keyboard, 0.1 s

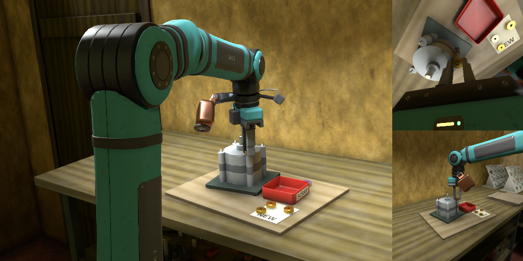R 112 384 1179, 0 100 1, 23 1 -97, 22. Camera 509, -2 26 96, 100 7 0

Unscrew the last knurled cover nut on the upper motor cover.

> q11 x21
